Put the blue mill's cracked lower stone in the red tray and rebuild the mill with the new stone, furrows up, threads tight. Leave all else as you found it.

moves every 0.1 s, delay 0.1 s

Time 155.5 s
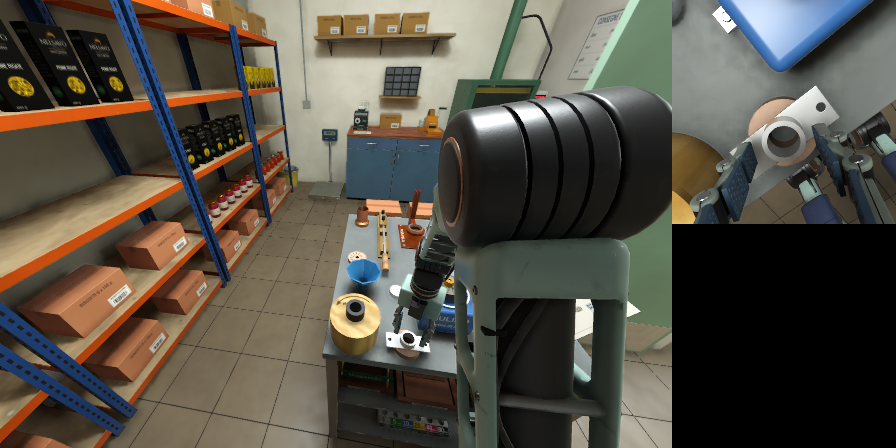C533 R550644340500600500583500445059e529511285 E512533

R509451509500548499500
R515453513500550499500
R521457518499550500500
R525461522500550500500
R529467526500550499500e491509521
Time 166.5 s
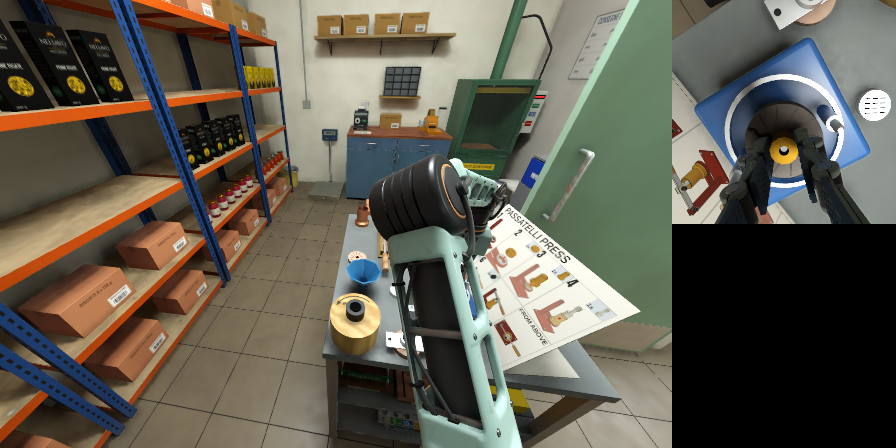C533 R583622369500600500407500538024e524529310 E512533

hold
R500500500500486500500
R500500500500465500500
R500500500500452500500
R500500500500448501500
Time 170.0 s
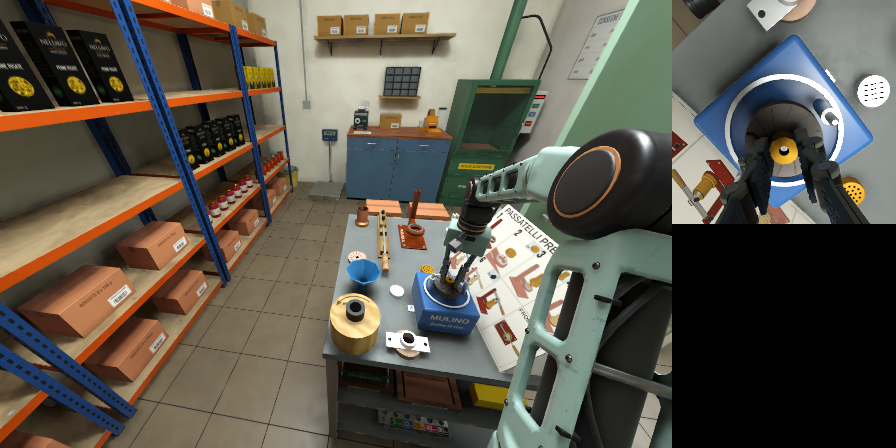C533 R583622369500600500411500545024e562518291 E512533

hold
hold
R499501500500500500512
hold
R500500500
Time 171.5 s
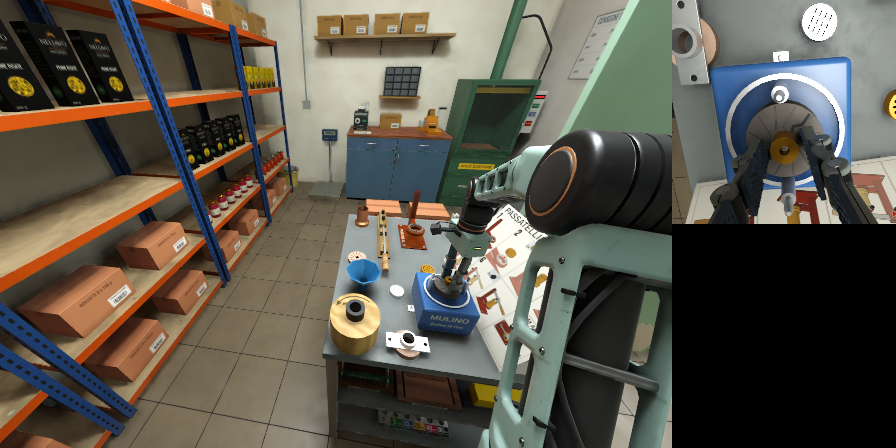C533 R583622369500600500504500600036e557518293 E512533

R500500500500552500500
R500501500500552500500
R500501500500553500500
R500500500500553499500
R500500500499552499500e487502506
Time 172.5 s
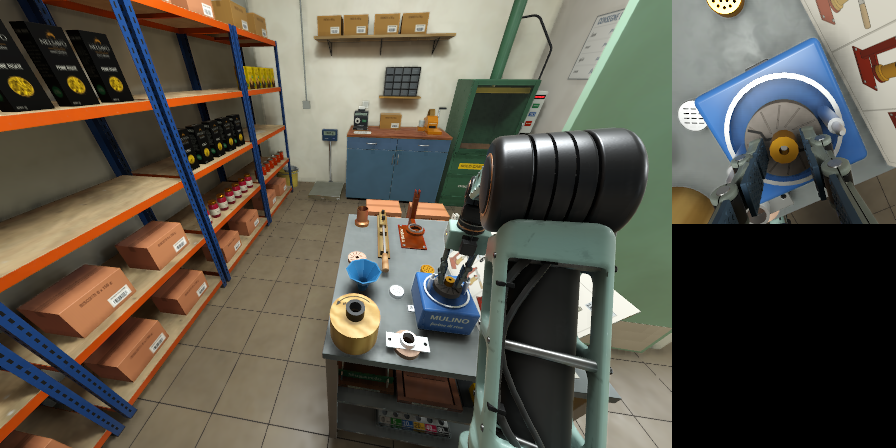C533 R583622369500600500591500459036e546518297 E512533

R501500500500552500500
R500500501500552499500
R499500500500553499500e485505507
R500500500500553500500
R500501500500552500500
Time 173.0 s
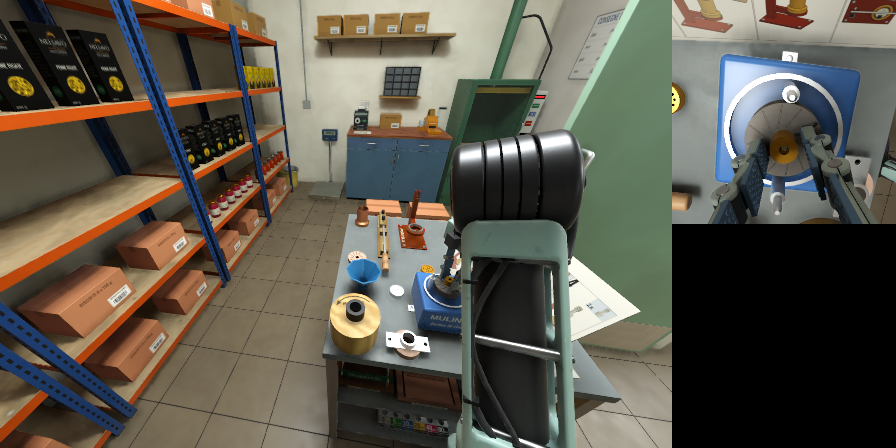C533 R583622369500600500516500401036e540520300 E512533

R500500500500552499500
R500500500500552499500
R500500500500552500500
R500500500500552500500
R500500500500553499500
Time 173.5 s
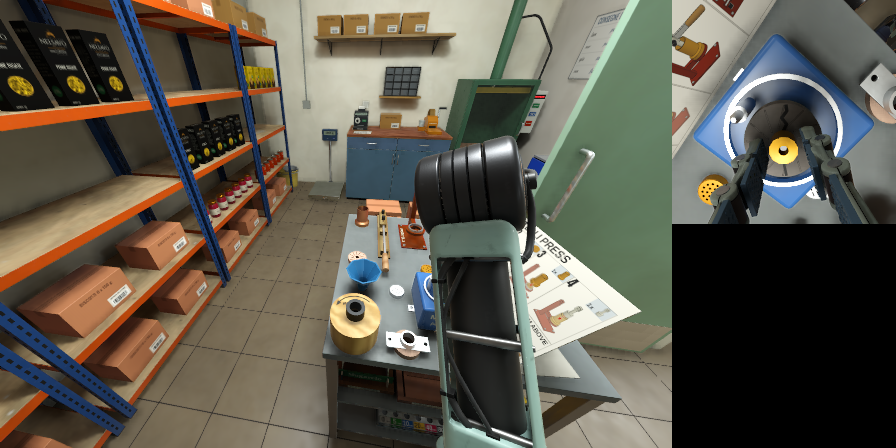C533 R583622369500600500427500432036e533523303 E512533

R500500500500552499500
R500500500500552499500
R500500500500552500500e484511511
R500500500500547500500
R500500500500528500500
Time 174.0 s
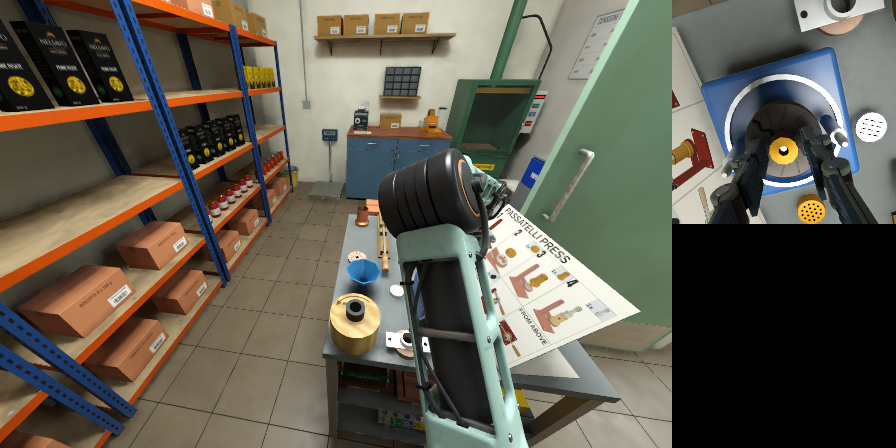C533 R583622369500600500402500522036e526527308 E512533

hold
R500501500500501500500
R500501500499500499464
hold
R500500500500500500500
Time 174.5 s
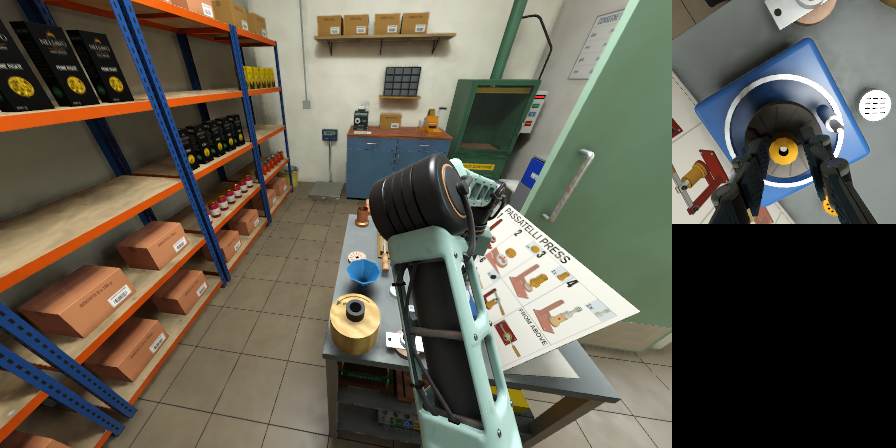C533 R583622369500600500407500538031e524529309 E512533

hold
hold
hold
R500500500500495500500
R500499500500476501500
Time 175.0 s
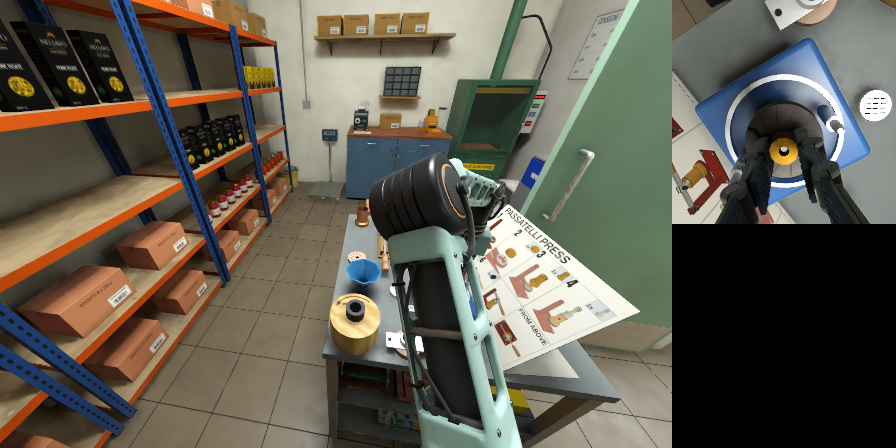C533 R583622369500600500407500537024e523529309 E512533

R500499500500458501500
R500499500500451501500
R500499500500449501500
R500499500500449501500
R500499500500449502500
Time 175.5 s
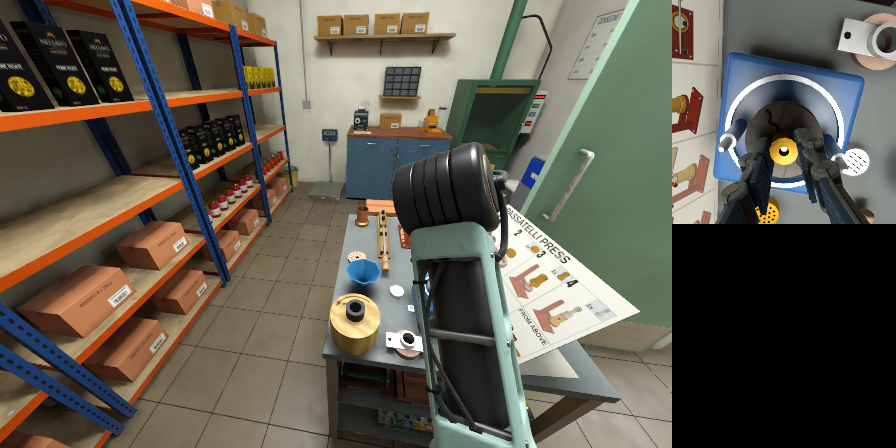C533 R583622369501600500409501459024e529525306 E512533

R500498500499449502500
R499498500499449501500
R499498500499450502500
R499498500499449502500
R499498500499449501500e511497496
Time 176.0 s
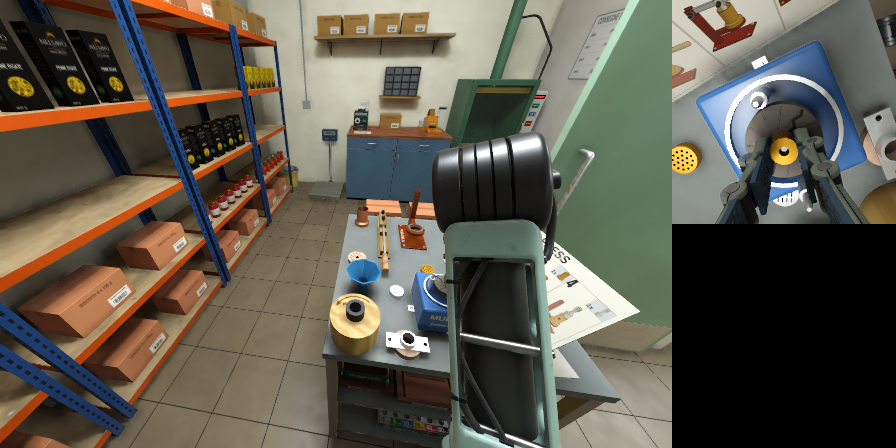C533 R583622369501600500480501402024e536521301 E512533

R499497500499450501500
R499497500499449501500
R499497500499449501500
R499497500499449501500
R499497500499449501500
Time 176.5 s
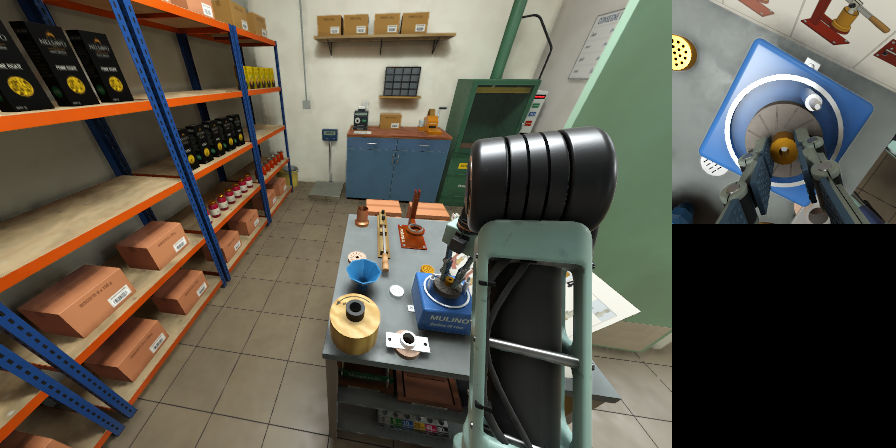C533 R583622369501600501569500427024e542519298 E512533

R499497500499449501500
R499496500499449501500
R499496500499449501500e507500498
R500496499499449501500
R500496499500449500500
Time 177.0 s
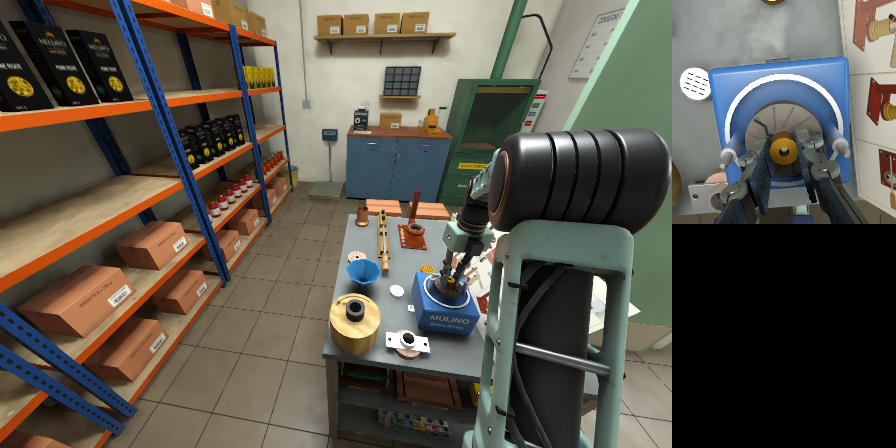C533 R583622369500600500599500514024e548518296 E512533

R500496499500449501500
R500495500500449501500
R500495500500454501500
R500495500500472501500
hold
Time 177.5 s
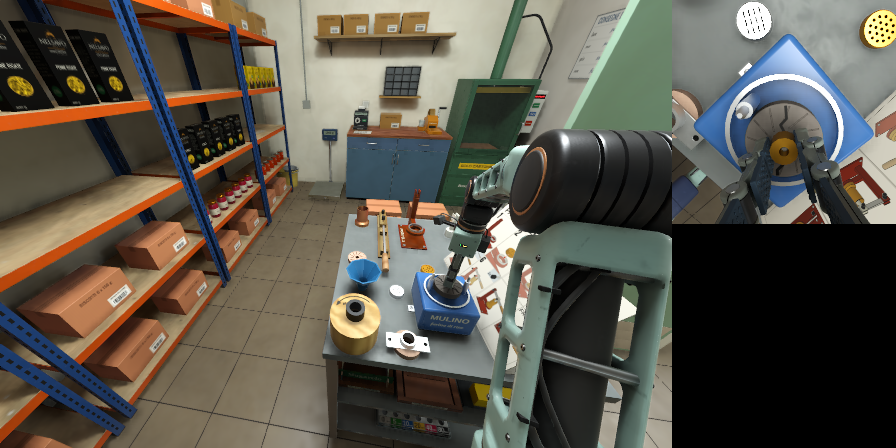C533 R583622369500600500552500585024e553517294 E512533

hold
R500495500500497500500
R500495500500481501500
R500495500500465501500
R500495500500456501500
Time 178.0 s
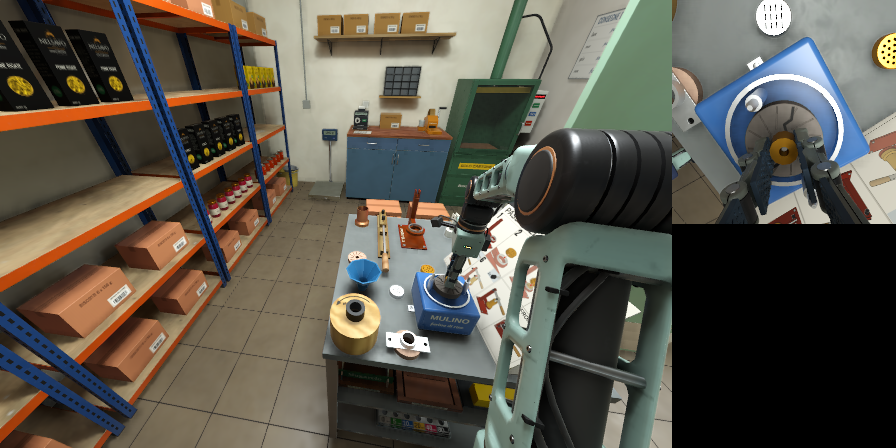C533 R583622369500600500532500595024e554517293 E512533

R500495500500455501500
R500499499500455500500
R500502499500454500500
R500500500500454500500
R500500500500455501500
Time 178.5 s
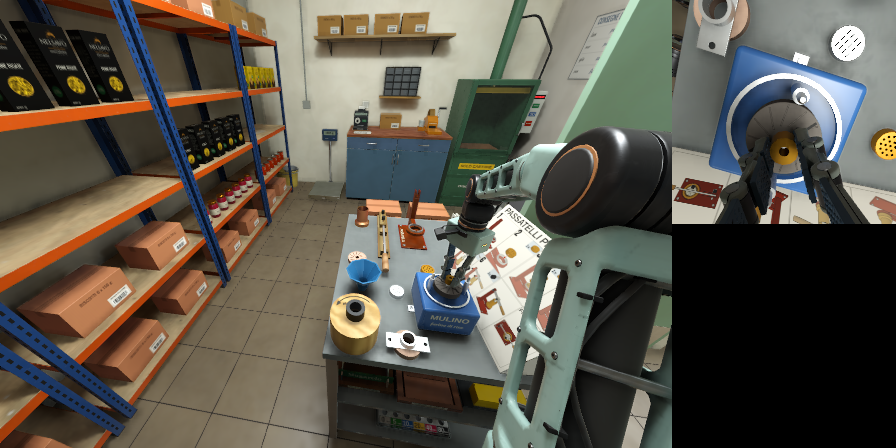C533 R583620369500600500450500586023e559517292 E512533

R500501500500455501500e506501498
R500500500500458500500
R500500500500474500500
R500500500500490500500
hold
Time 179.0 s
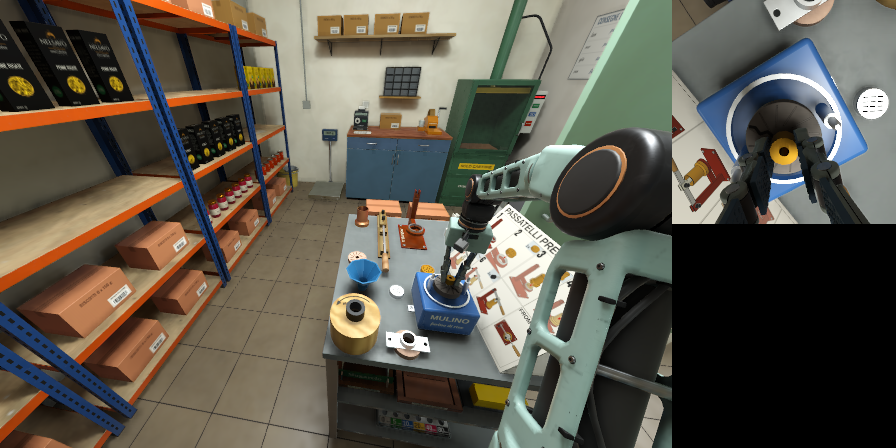C533 R583621369500600500407500538023e562518291 E512533

hold
R500491500
R499482500500502500500
R495471500500509500500
R489466499500517500500
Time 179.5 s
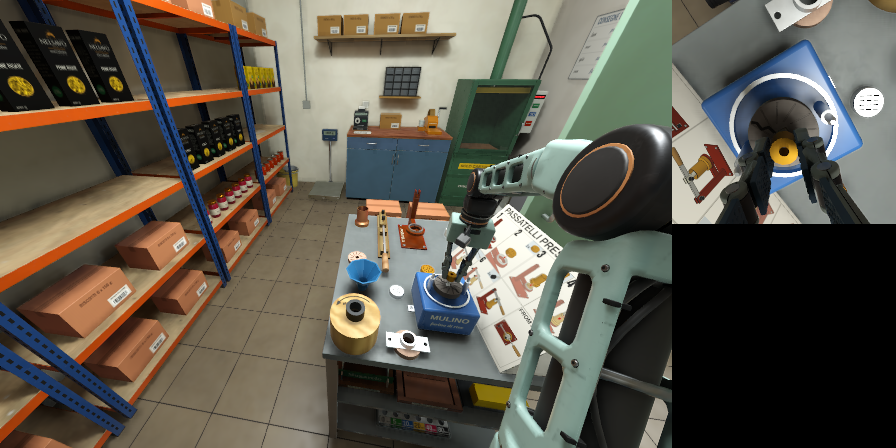C533 R583615369500600500408500540023e561517290 E512533

R474472499500523500500
R460485498500525500500
R453502497499526500500
R452515497499527500500
R456526497500526500500
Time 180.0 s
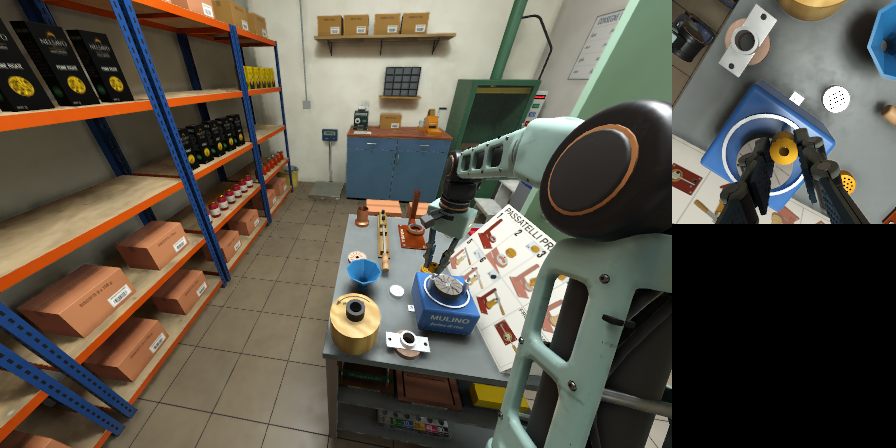C533 R565608368500600500435500576023e553512285 E512533

R460531497500526500500
R464536497500526500500
R469541498500527500500
R479545499500527500500
R488548499500526501500
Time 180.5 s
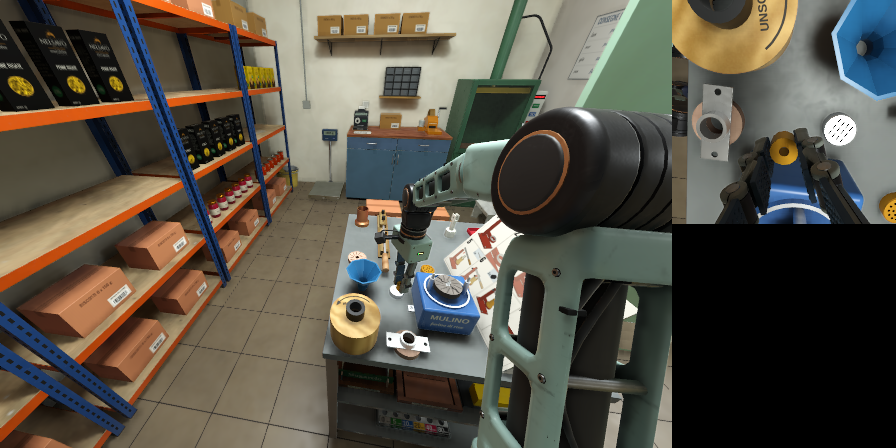C533 R545627366501600500478501598023e546513289 E512533

R494551499501526500500
R498549500501525500500
R500541499501521500500
R501532499500515500500
R500520500500508500500
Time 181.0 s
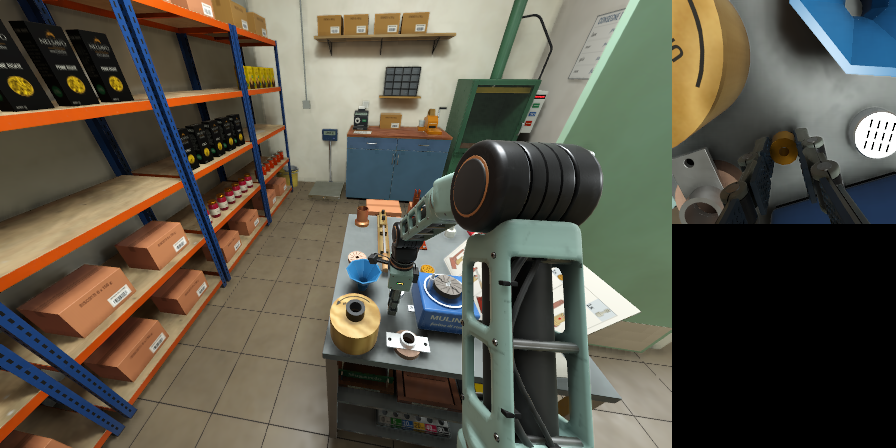C533 R543652366500600500522500598023e543521302 E512533

R500512500
R500505500
hold
hold
R500502500
R500503500
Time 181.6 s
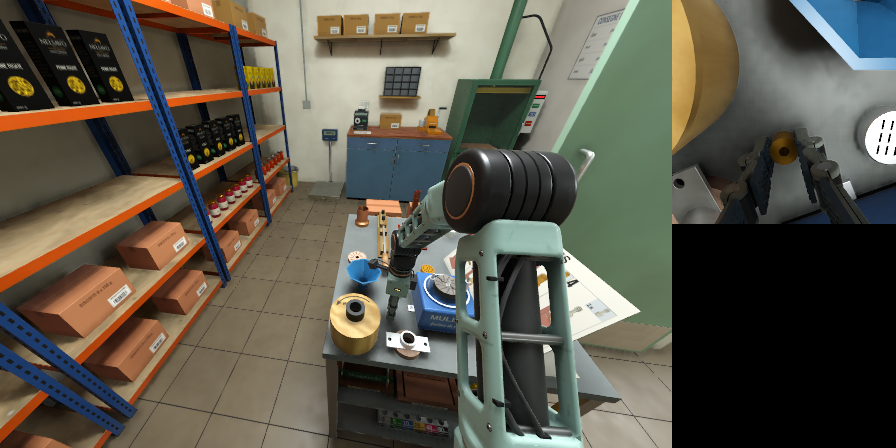C533 R543657366500600500527500596023e543524305 E512533

hold
hold
R500502500
R500501500500500500519
hold
R500500500
